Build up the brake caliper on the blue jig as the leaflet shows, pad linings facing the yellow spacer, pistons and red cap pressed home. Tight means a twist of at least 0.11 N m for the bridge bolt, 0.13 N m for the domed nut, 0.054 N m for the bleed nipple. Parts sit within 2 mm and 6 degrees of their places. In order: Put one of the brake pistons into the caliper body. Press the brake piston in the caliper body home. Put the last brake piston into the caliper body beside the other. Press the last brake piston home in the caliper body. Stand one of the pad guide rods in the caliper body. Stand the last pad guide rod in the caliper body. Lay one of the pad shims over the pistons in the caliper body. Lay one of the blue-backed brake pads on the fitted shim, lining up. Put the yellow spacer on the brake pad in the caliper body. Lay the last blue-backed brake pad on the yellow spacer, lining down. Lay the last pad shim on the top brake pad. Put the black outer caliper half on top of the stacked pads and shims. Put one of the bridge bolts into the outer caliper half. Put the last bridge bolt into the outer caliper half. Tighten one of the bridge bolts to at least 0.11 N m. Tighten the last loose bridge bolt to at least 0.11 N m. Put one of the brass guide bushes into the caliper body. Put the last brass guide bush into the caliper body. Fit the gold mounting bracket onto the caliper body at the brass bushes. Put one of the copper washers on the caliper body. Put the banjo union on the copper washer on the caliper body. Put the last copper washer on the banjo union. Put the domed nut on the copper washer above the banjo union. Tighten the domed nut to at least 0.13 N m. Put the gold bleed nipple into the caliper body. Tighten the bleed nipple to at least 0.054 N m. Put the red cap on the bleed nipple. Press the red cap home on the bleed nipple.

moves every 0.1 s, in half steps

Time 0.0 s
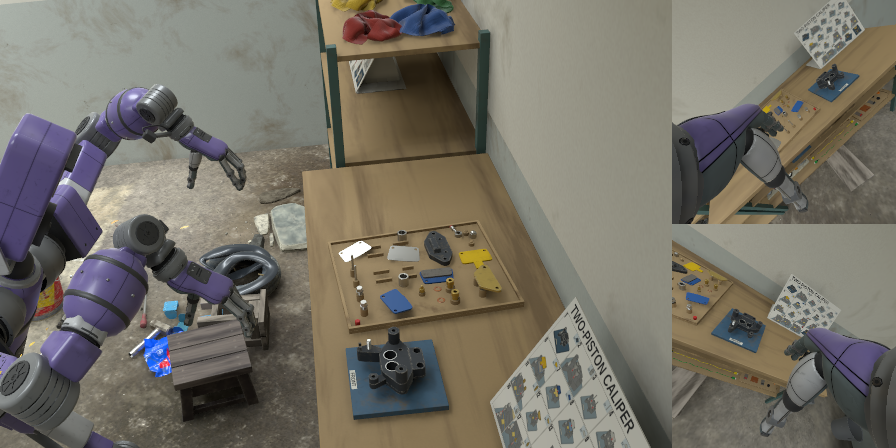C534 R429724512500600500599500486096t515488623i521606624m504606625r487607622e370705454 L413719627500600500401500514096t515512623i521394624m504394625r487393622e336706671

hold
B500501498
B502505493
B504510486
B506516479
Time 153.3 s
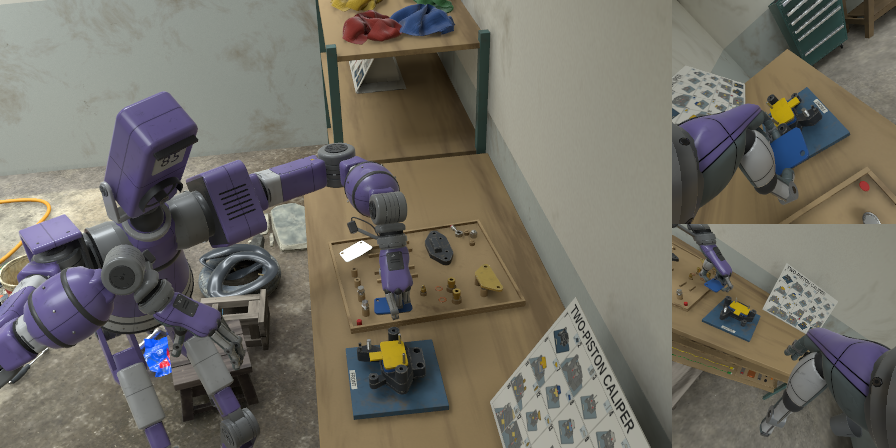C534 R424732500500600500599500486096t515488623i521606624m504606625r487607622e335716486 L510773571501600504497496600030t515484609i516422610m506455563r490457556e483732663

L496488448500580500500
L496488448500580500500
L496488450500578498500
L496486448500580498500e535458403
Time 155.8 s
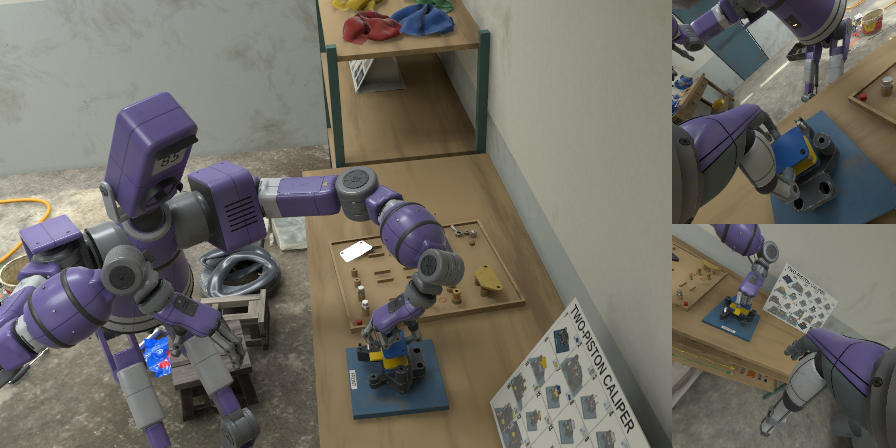C534 R424732500500600500599500486096t515488623i521606624m504606625r487607622e335716486 L509774543504600496600496506030t517484609i516422610m506455563r490457556e496718604

L500502500
L500504500
L500506500
L500506500
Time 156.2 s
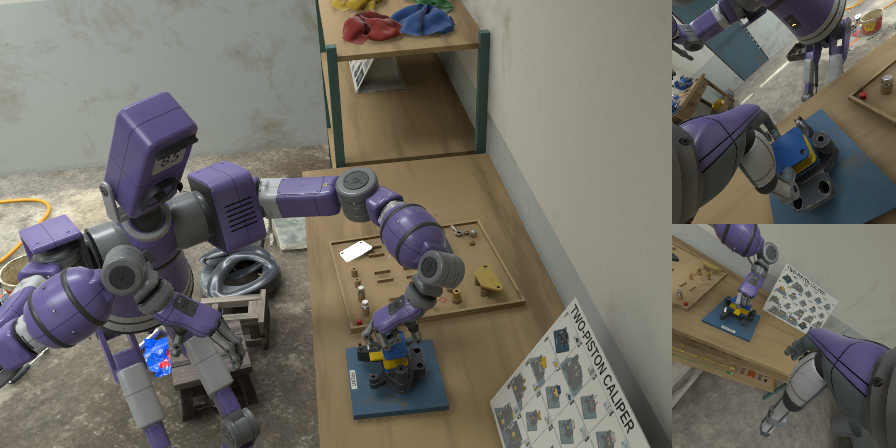C534 R424732500500600500599500486096t515488623i521606624m504606625r487607622e335716486 L509775543504600496600496506030t517484609i516422610m506455563r490457556e496718604

L500506500
hold
hold
Lt499491498
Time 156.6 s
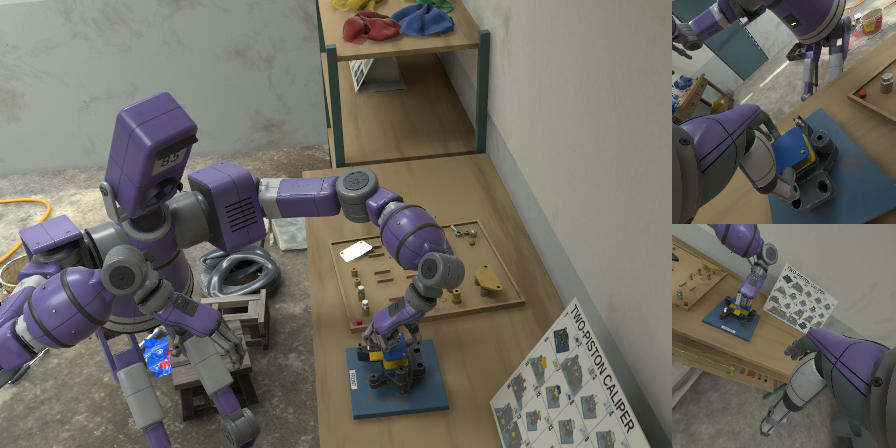C534 R424732500500600500599500486096t515488623i521606624m504606625r487607622e335716486 L509776543504600496600496506030t517484609i516422610m506455563r490457556e496719604

hold
L500500500
L500506500
L500512500
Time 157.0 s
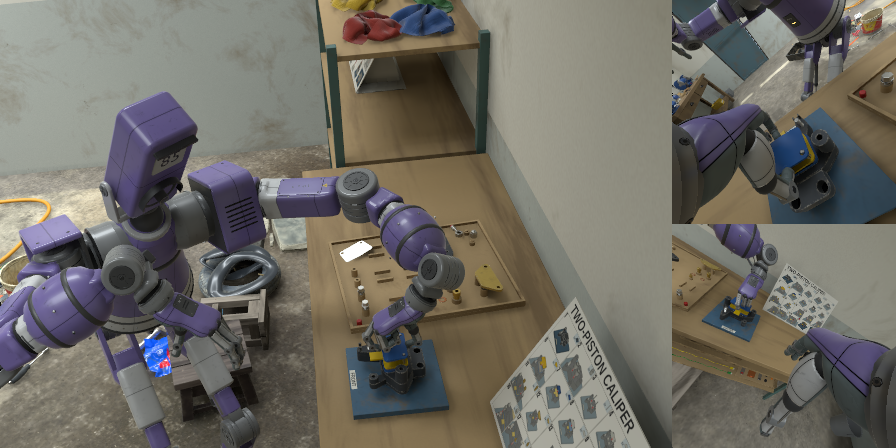C534 R424732500500600500599500486096t515488623i521606624m504606625r487607622e335716486 L509777543504600496600496506030t516484609i516422610m506455563r490457556e496719604

L500516500
L500516500
L500510500
hold
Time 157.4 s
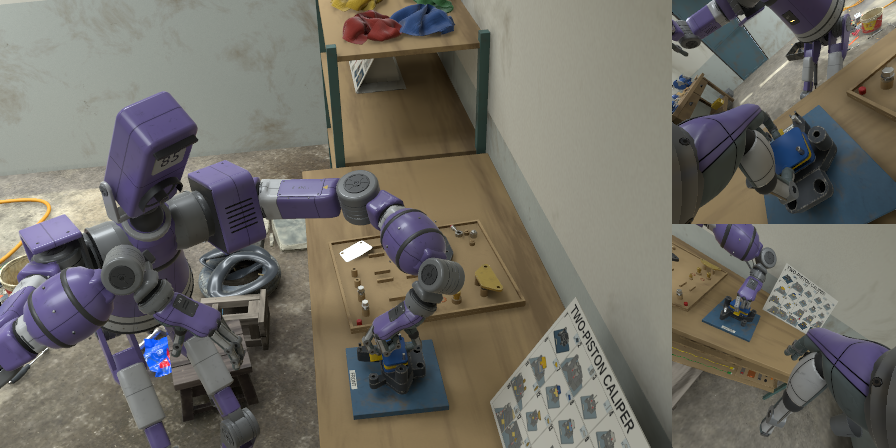C534 R424732500500600500599500486096t515488623i521606624m504606625r487607622e335716486 L509779543504600496600497506030t516484609i516422609m506455563r490457556e496720603

hold
L500502500500502500500t500496500i500504500
Lt500499500i500501500
L500502500500500500500t500501502i500499502
L500498500500498500500
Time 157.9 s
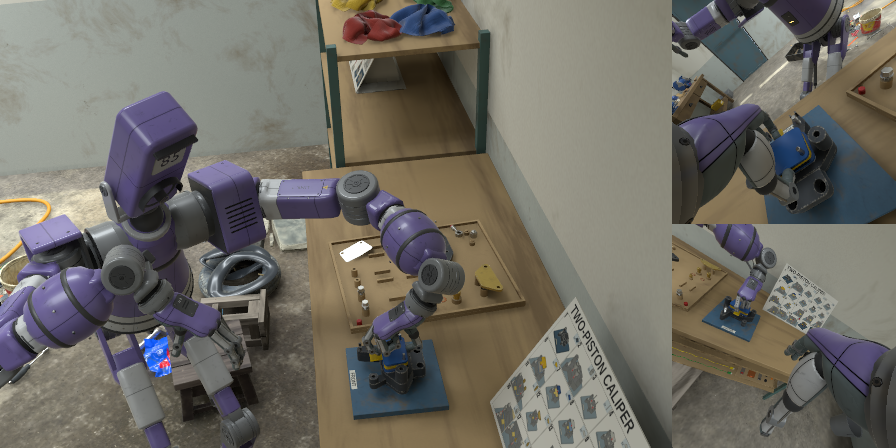C534 R424732500500600500599500486096t515488623i521606624m504606625r487607622e335716486 L509779543503600496600497505032t516486610i516421610m506455563r490457556e496720603

L500482500
L500462502t500499500
L501446506500498500500
L498444514500494500500t500501500i500499500m500501505r500501504
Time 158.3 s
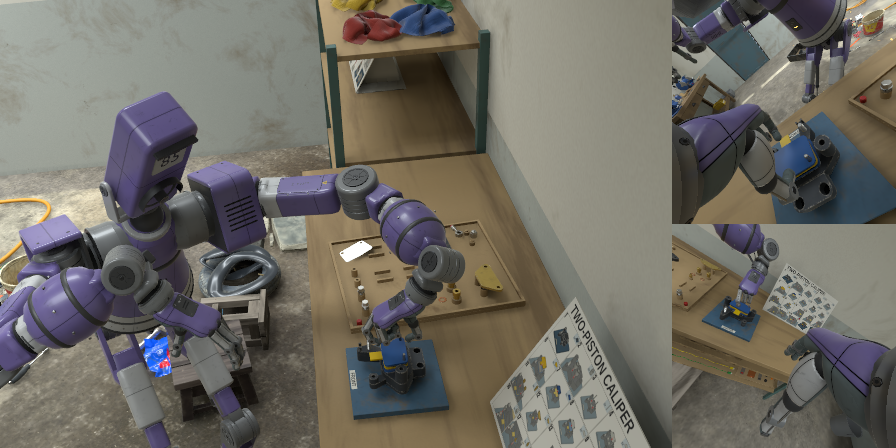C534 R424732500500600500599500486096t515488623i521606624m504606625r487607622e335716486 L509771544503600496600497507032t516485610i516421611m506455563r490457556e496717605

L494466531500484500500m500500506r500502506
L492490549500474500500i499499500m500500506r500503507
L490508572498464500500t499501500i499499500m500500506r500501505
L486514584498458500500t500501500m500501505r500500504
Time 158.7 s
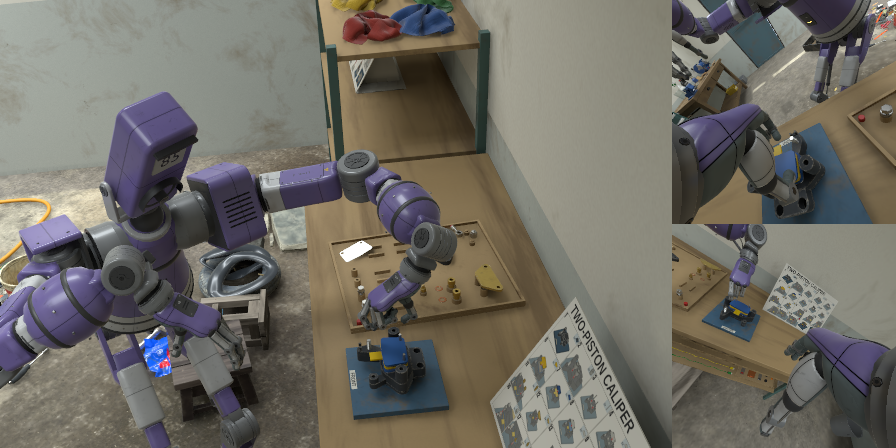C534 R424732500500600500599500486096t515488623i521606624m504606625r487607622e335716486 L507769555505600496596496527033t515486611i515420611m506456571r490460564e497716620

L482518591498454500500m500501504
L482518591498454500500r500500502
L483520593496452500500m500500501
L483520593496452500500
